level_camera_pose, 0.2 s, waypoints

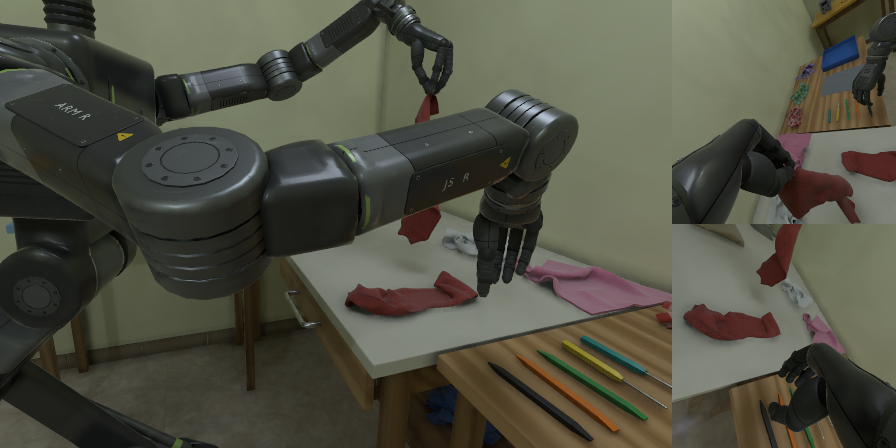R 211 202 482, 0 100 0, 41 0 91, 37, tips 15 21 124, 21 73 125, 4 73 125, -12 73 122, -28 75 109. L 200 -75 849, 10 99 -8, -81 13 57, 0, tips 14 -39 123, 21 -47 124, 2 -47 125, -13 -47 122, -27 -49 109. Base. Camera 1139, 1 26 96, 100 -4 0
R553550370500600500541500591037t500500500i500500500m500500500r500500500l500500500 L550481462510599492419513557000t500500500i500500500m500500500r500500500l500500500 B500500500

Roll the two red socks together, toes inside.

Rm500499500r500499500 L551481465510599491423514562000t505473487i498516492m502509495
